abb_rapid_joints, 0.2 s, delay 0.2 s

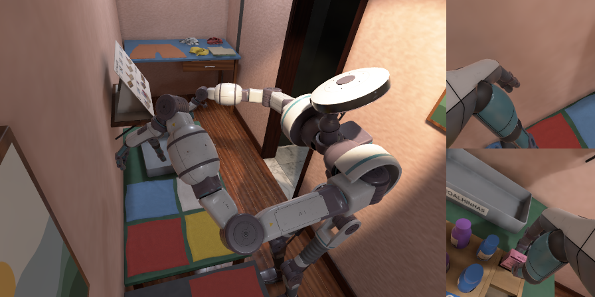R joints -16 69 37 81 89 -51 -26, 500 -841 84, 0 0 -100, 100 -3 0, 15, tips 22 38 153, 30 73 155, 5 74 154. L joints 101 9 -53 89 41 -108 56, 784 -101 446, 0 0 -100, -100 0 0, 119, tips 22 14 152, 30 -130 154, 6 -130 154. Torso joints 496. Base. Camera 758 682 1110, -26 -74 -62, -96 28 7
T_ROB_R: MoveAbsJ [-16.0,69.1,37.3,80.6,89.3,-51.5,-25.7], vmax, fine, tool0;
T_ROB_R: g_MoveTo 15.0;
T_ROB_R: Set_thumb [21.7,37.8,153.5];
T_ROB_R: Set_index [29.8,72.6,155.1];
T_ROB_R: Set_middle [5.4,73.8,154.4];
T_ROB_L: MoveAbsJ [100.8,9.3,-52.7,89.3,40.5,-108.0,55.7], vmax, fine, tool0;
T_ROB_L: g_MoveTo 119.0;
T_ROB_L: Set_thumb [21.6,13.5,151.9];
T_ROB_L: Set_index [29.9,-129.7,153.6];
T_ROB_L: Set_middle [5.8,-130.2,154.5];
Set_torso [496.1];
Set_base [0.0,0.0,0.0];

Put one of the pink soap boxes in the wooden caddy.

T_ROB_R: MoveAbsJ [-14.3,69.2,33.8,79.0,90.0,-49.7,-26.6], vmax, fine, tool0;
T_ROB_R: g_MoveTo 0.0;
T_ROB_R: Set_thumb [24.2,52.9,149.4];
T_ROB_R: Set_index [29.8,62.0,151.8];
T_ROB_R: Set_middle [5.7,69.3,152.6];
T_ROB_L: MoveAbsJ [100.9,9.0,-52.8,88.9,40.4,-107.9,55.6], vmax, fine, tool0;
